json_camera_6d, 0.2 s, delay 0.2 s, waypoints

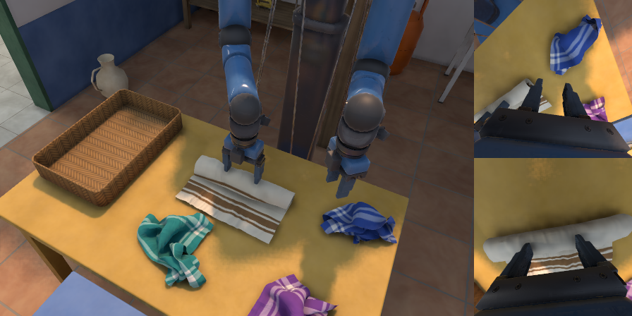R 16 39 996, -1 69 72, 88 35 -32, 84. L 241 65 854, -2 69 72, 28 70 -66, 41. Base. Camera 810, 2 -69 -72
{"right": {"position": [0.016, 0.039, 0.996], "rotation": [0.474, -0.633, 0.612, 0.880, 0.353, -0.317], "gripper": 0.084}, "left": {"position": [0.241, 0.065, 0.854], "rotation": [0.958, -0.192, 0.211, 0.285, 0.699, -0.656], "gripper": 0.041}, "base": [0.000, 0.000, 0.000]}

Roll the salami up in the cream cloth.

{"right": {"position": [0.016, 0.040, 0.997], "rotation": [0.470, -0.635, 0.614, 0.883, 0.348, -0.316], "gripper": 0.084}, "left": {"position": [0.241, 0.065, 0.853], "rotation": [0.961, -0.186, 0.207, 0.277, 0.705, -0.652], "gripper": 0.041}, "base": [0.000, -0.001, 0.000]}
